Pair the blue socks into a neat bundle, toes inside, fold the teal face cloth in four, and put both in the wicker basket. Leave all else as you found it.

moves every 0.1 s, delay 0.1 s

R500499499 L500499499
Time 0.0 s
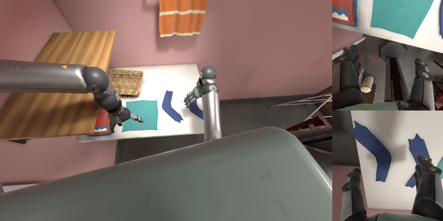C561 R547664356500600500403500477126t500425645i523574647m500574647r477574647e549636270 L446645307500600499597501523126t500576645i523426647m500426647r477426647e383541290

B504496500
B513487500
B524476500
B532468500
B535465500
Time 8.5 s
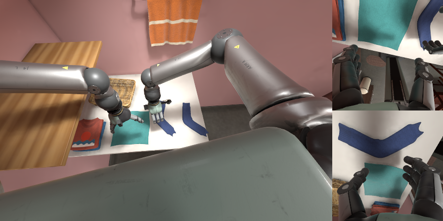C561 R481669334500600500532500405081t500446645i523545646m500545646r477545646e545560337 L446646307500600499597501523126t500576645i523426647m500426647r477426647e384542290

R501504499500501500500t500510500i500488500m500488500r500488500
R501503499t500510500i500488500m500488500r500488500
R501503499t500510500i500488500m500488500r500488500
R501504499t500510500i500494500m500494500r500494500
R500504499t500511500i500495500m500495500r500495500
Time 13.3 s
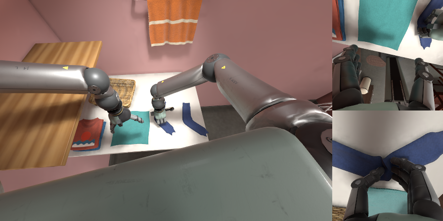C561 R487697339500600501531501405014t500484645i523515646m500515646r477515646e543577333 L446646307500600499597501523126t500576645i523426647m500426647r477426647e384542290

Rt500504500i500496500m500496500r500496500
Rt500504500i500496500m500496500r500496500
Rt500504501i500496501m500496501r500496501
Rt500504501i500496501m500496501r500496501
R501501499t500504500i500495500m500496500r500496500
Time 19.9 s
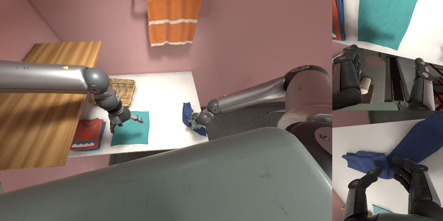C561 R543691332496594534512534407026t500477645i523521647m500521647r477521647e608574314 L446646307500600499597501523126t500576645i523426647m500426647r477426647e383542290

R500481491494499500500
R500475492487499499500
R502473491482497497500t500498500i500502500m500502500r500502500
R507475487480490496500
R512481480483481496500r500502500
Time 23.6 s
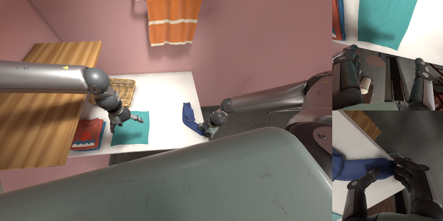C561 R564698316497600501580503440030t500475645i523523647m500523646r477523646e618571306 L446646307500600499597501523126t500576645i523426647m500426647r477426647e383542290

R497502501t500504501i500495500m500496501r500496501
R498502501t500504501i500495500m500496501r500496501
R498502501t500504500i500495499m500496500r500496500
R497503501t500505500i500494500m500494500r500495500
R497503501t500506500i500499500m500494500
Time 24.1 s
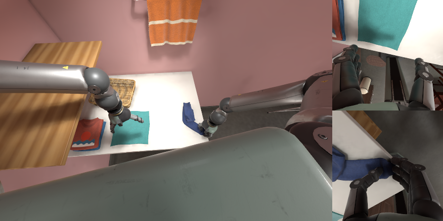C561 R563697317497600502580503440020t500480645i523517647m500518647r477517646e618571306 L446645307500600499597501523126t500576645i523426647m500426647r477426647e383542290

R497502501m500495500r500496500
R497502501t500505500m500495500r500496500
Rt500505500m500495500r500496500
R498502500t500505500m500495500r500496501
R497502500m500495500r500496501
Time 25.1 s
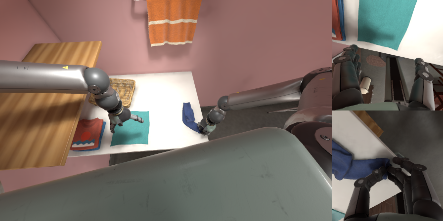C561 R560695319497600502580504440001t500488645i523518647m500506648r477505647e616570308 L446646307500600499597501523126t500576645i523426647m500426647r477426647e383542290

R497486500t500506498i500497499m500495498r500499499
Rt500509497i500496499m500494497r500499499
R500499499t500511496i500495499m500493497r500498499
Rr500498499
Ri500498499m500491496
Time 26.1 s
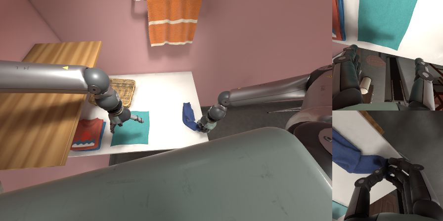C561 R558689320497600502579504439000t500490645i523511645m500507649r477500645e617568308 L446646307500600499597501523126t500576645i523426647m500426647r477426647e383542290

R472478520498518498500
R472480522497521498500
R474484523496523497500
R480493523494523496500
R485502525492523496500
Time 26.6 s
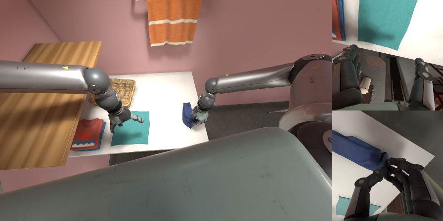C561 R546680330501600498554498416000t500490645i523511645m500507649r477499645e606567319 L446646307500600499597501523126t500576645i523426647m500426647r477426647e383542290

R491512525491519496500
R494518526492516497500e467510516
R495521526492513498500
R496521524492511498500
R497517517494508498500
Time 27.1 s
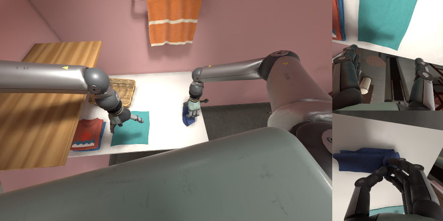C561 R540687345504598481522481404000t500491644i523511645m500507649r477499645e588572328 L446645307500600499597501523126t500576645i523426647m500426647r477426647e383542290

R499511511497505498500
R500504505499502499500
R500500501
hold
hold
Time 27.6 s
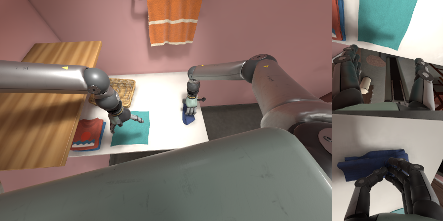C561 R540692350504596474513473404000t500491644i523511645m500507649r477499645e579576330 L446645306500600499597501523126t500576645i523426647m500426647r477426647e383542289

hold
R500499500t500503498i500502501m500495497r500505501
R500499501t500495500i500505502m500505498r500513502
R500498502t500489501i500508502m500511498r500518502
R500498503t500488501m500512499r500515501
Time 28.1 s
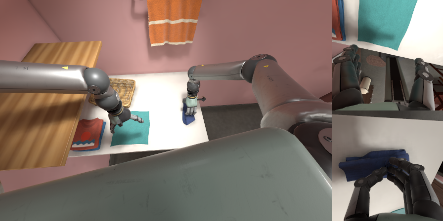C561 R540692351504597474513474404003t500489644i523514646m500509647r477507646e579576330 L446645307500600499597501523126t500576645i523426647m500426647r477426647e383542290

R499498503t500492500i500504500m500508499
R499497502t500496500m500504500
R499495503m500501500
R499489505501500500500
R499482506503500501500
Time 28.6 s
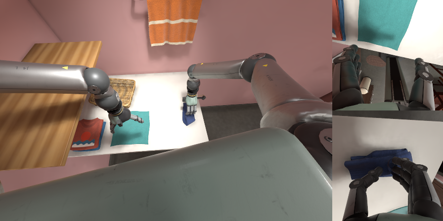C561 R539690353504597474513474404022t500479645i523519646m500519646r477519647e578575330 L446645307500600499597501523126t500576645i523426647m500426647r477426647e383542290

R499475504510500501500
R499471499516500502500t500498500i500502500m500502500r500502500
R496473484518500503500t500494500i500505500m500505500r500506500
R493480467517500502500t500493500i500507500m500507500r500507500
R490488455512500502500
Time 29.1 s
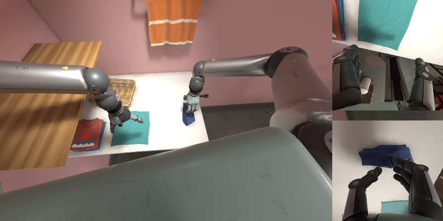C561 R538678351501600498514498401028t500476645i523522647m500522646r477522647e593567326 L446645306500600499597501523126t500576645i523426647m500426647r477426647e383542290

R489493450507500502500i500503500
R491497460504500501500e504502497
R494498474502500500500
R497499487
hold
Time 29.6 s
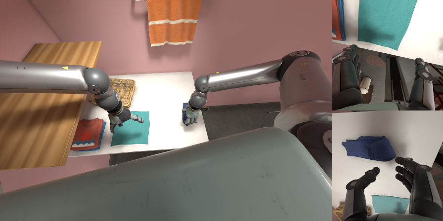C561 R534675332499600509513509401036t500472645i523526647m500526646r477526647e600568323 L446646307500600499597501523126t500576645i523426647m500426647r477426647e383542290

hold
hold
R502505499500501500500
R504512500500503500500
R509522501500506500500
R512530502500508500500
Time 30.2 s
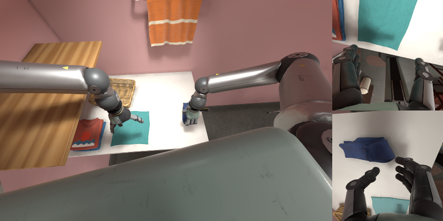C561 R535678332499600509511509401036t500472645i523526647m500526646r477526647e600569322 L446646307500600499597501523126t500576645i523426647m500426647r477426647e383542290

R511532501500508500500
R509530500500506500500
R505524500500503500500
R501519500
R500513499
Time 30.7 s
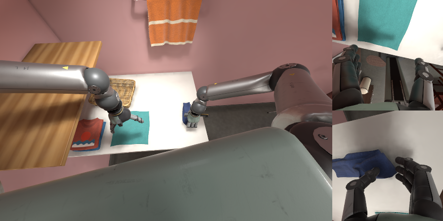C561 R540694333500600508500508400037t500472645i523526647m500526646r477526647e599577319 L446646307500600499597501523126t500576645i523426647m500426647r477426647e383542290

R500507498
R500503498
hold
hold
R500503499r500501501
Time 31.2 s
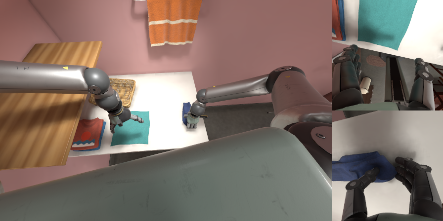C561 R540697334500600509499509400036t500472645i523526646m500526646r477525646e599579320 L446646307500600499597501523126t500576645i523426647m500426647r477426647e383542290

Rt500501501i500499500m500499500r500500501
R500503500t500504500i500495500m500495500r500496500
R501503501
R501503501t500504500i500495500m500495500r500496500
R501502501t500504500i500495500m500495500r500496500
R501502501i500495500m500495500r500496501
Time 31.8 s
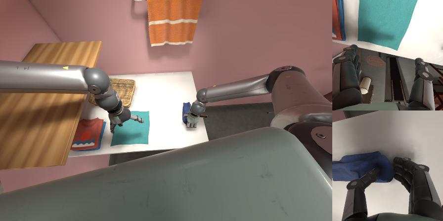C561 R540697334500600509499509400029t500475644i523521646m500522646r477522646e599579320 L446646307500600499597501523126t500576645i523426647m500426647r477426647e383542290

Rt500503501i500495500m500495500r500496501
R500502500t500503501i500495500m500495500r500496500
R500502501t500503501i500495500m500495500r500495500
R501503501t500504501i500495500m500495500r500495500
R501503501i500495500m500495500r500495500
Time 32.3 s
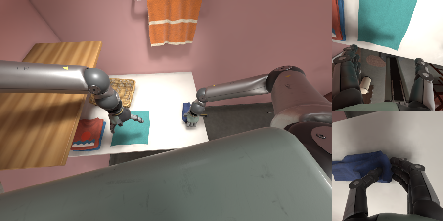C561 R540697336500600509500509400018t500480644i523514647m500515647r477516647e599579320 L446646307500600499597501523126t500576645i523426647m500426647r477426647e383542290

R501503501t500503501i500495500m500495500r500495500
R500503501t500504501i500495500m500494500r500494500
R501503501i500495500m500494500r500494500
R501503501t500499500i500495500m500493499r500494499
R501504501i500494500m500492499r500493499
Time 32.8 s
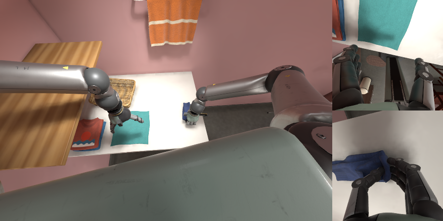C561 R540697337500600509500509400008t500485645i523507647m500511648r477510647e598579320 L446646307500600499597501523126t500576645i523426647m500426647r477426647e383542290

R501502502i500494499m500497498r500493499
R501495503t500498501e498494504
R501488505t500500501i500499499m500495498r500498499
R500481505t500505498i500498498m500493498r500498498
R500480503t500510497i500496498m500492498r500496498
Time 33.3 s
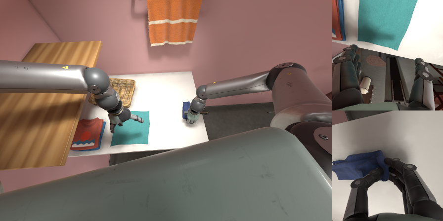C561 R540694339500600509500509400008t500482645i523501646m500508647r477503647e598576321 L446645307500600499597501523126t500576645i523426647m500426647r477426647e383542290

R499486501t500511496i500496498m500492497r500496498
R499494499
Ri500497499r500497499
hold
hold
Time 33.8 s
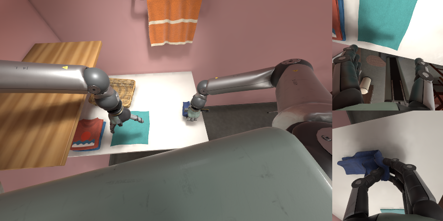C561 R540689340500600508500508400005t500485644i523499645m500507647r477501645e600574321 L446645307500600499597501523126t500576645i523426647m500426647r477426647e383542290

Rm500491497
hold
hold
R500498503499501500500
R500495509498501500500
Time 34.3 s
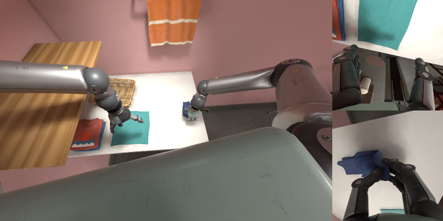C561 R540689340500600508500508400005t500485644i523497644m500507648r477501645e600574321 L446645307500600499597501523126t500576645i523426647m500426647r477426647e383542290

R500492520495500500500
R500490530491500500500
R500493536486500500500
R500499537483500500500e456499522
R500504533483500500500e448502521
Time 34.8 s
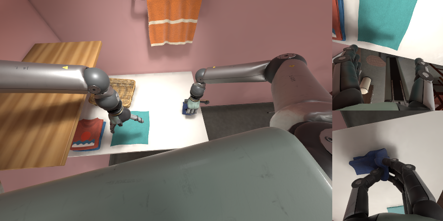C561 R540686352500600494499494400005t500485644i523497644m500507648r477501645e593572326 L446645307500600499597501523126t500576645i523426647m500426647r477426647e383542290

R500507527485501500500e442506518
R501508520487501500500t500509496e439511513
R501505516491500500500
R500502510495500500500
R499500504
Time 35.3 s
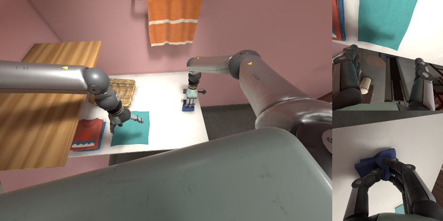C561 R541689365499595469499469405005t500485644i523497644m500508648r477501645e564575333 L446645306500600499597501523126t500576645i523426647m500426647r477426647e383542289

hold
hold
hold
hold
hold
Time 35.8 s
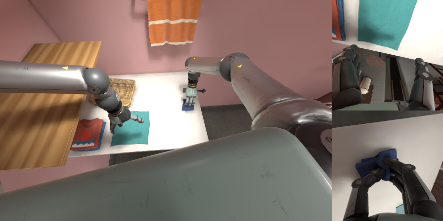C561 R540689367499594466499466406005t500485644i523497644m500508648r477501645e559577333 L446645306500600499597501523126t500576645i523426647m500426647r477426647e383542290

R501499498
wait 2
Rt500509497
Rt500507497i500502500m500493496r500500499
Rt500501499i500511502m500502498r500509501
Rt500495501i500519502m500509499r500515501
Rt500493501i500519502m500510499r500516501
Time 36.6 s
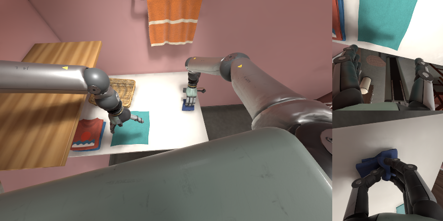C561 R540690367499594466499466406006t500486644i523501645m500509647r477503645e559577333 L446646306500600499597501523126t500576645i523426647m500426647r477426647e383542290

Rt500493501m500509499
Rt500496500i500506500m500505499
Rt500499500m500502500
Rm500500501
R500499499
R500498500m500499500
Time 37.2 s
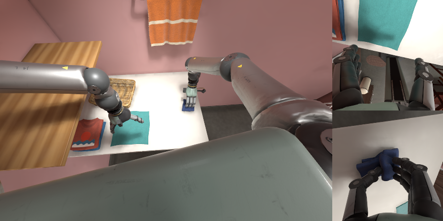C561 R540690367499594466499466406023t500479645i523519647m500520646r477519646e559577333 L446646306500600499597501523126t500576645i523426647m500426647r477426647e383542290

R500498501
R500497502
R500497501
R500497501
R500495502
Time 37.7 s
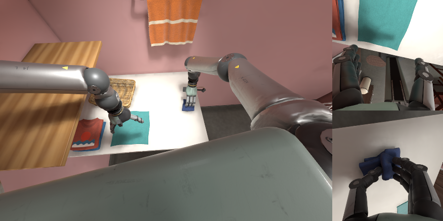C561 R540689369499594466499466406022t500479645i523519646m500519647r477519646e557577333 L446646306500600499597501523126t500576645i523426647m500426647r477426647e383542290

R500492503
R500484504503500500500
R500475505507500500500
R502471505512500500500
R501470504516500500500e552479495
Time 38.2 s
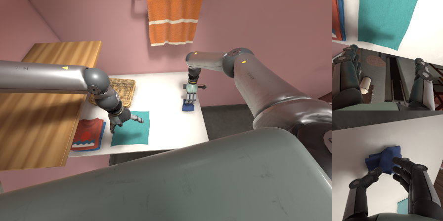C561 R541682372500596471499471404022t500479645i523519646m500519646r477519646e564571334 L446646306500600499597501523126t500576645i523426647m500426647r477426647e384542289

R500470504517500500500e546484491
R500475503516500500500
R499483501512499500500
R498491500
R499497499501500500500
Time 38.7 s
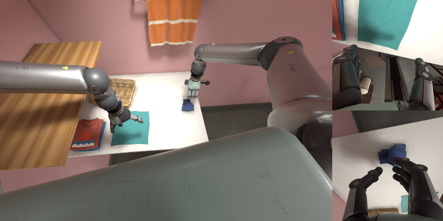C561 R540669376500600499499499400022t500479645i523519646m500519646r477519646e587562330 L446645307500600499597501523126t500576645i523426647m500426647r477426647e383542290

hold
hold
hold
B499499500
B495493500
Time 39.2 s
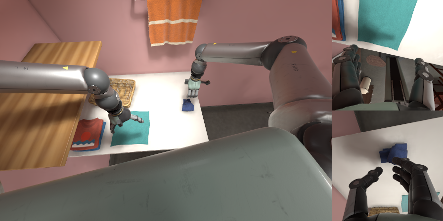C561 R540669375500600500499500400022t500479645i523519646m500519646r477519646e588561330 L446646306500600499597501523126t500576645i523426647m500426647r477426647e383542289

B487484500
B479474500
B473465500
B468458500
B463453500
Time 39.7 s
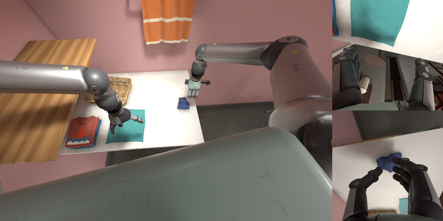C562 R542668375500600500499500400022t500479645i523519646m500519646r477519646e590561329 L447646306500600499597500523126t500576645i523426647m500426647r477426647e385542289

B461451500
B461451500
B463454500
B466457500
B471463500
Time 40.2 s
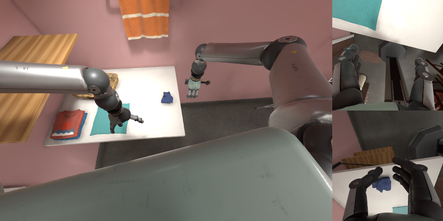C561 R540669375500600500499500400022t500479645i523519646m500519646r477519646e587562330 L446645307499600499597501523126t500576645i523426647m500426647r477426647e383542290

B478471500
B484480499
B492490500
hold
hold
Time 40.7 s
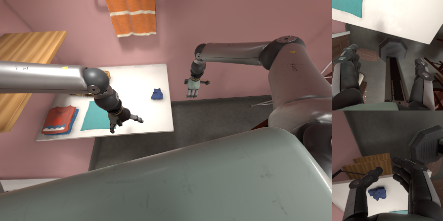C561 R539669376499600500499500400022t500479645i523519646m500519646r477519646e585562331 L445645307499600499597501523126t500576645i523426647m500426647r477426647e381542290

hold
hold
hold
hold
hold
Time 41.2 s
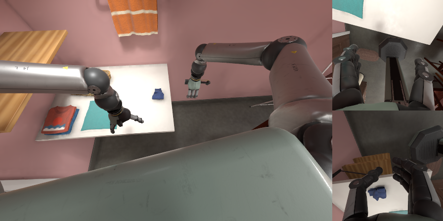C561 R541669375500600500499500400022t500479645i523519646m500519646r477519646e588561330 L446646306500600499597501523126t500576645i523426647m500426647r477426647e383542289

hold
hold
hold
L498501501500498500500t500496500i500504500m500504500r500504500
L496502504500495500500t500493500i500507500m500507500r500507500
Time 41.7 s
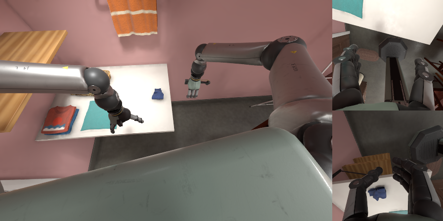C561 R540669375500600500499500400022t500479645i523519646m500519646r477519646e588562330 L446646307500600499597501523126t500576645i523426647m500426647r477426647e383542290

L492505508500492500500t500490500i500510500m500510500r500510500
L488508512501489500500t500489500i500510500m500510500r500510500
L486509515501487500500t500491500i500510500m500510500r500510500
L485510516500486500500t500493500i500510500m500510500r500510500
L486510516500485500500t500494500i500511500m500511500r500511500
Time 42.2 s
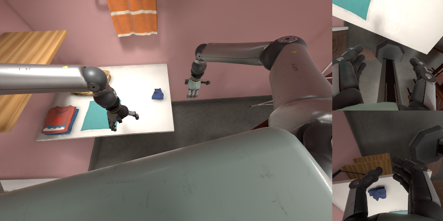C561 R540669375500600500499500400022t500479645i523519646m500519646r477519646e587562330 L441649312500600499592501539105t500563645i523440647m500440647r477440647e381544288

L486510516501486500500t500494500i500511500m500511500r500511500
L486510516501486500500t500493500i500511500m500511500r500511500
L486510515500486500500t500492499i500511500m500511500r500511500
L486509515500486500500t500491499i500511500m500511500r500511500
L486509516501486500500t500491500i500512500m500512500r500512500
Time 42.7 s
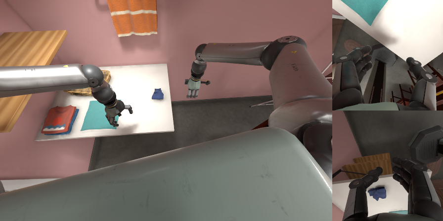C561 R540669375500600500499500400022t500479645i523519646m500519646r477519646e588562330 L433655322500600499578501563080t500554646i523457647m500457647r477457647e380549287

L486510516501485500500t500490500i500512500m500512500r500512500
L486510516500486500500t500490500i500512500m500512500r500512500
L486510516500486500500t500490500i500506500m500506500r500506500
L487509516501486500500t500490500i500506500m500506500r500506500
L486509516501486500500t500489500
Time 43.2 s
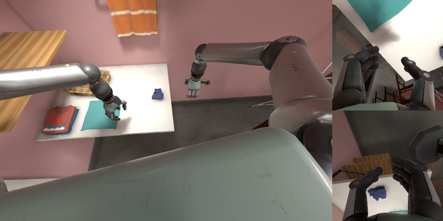C561 R540669375500600500499500400022t500479645i523519646m500519646r477519646e588561330 L426661330500600499560501580052t500542645i523472647m500472647r477472647e380553287

L486509516501486500500t500488500
L486510516501485500500t500497499i500503499m500503499r500503499e507505506
L486510515500485500500t500490497i500506498m500506498r500506498e509506508
L487509516500486500500t500497500i500501500m500501500r500501500e508511506
L486510516501486500500t500498500e507512505
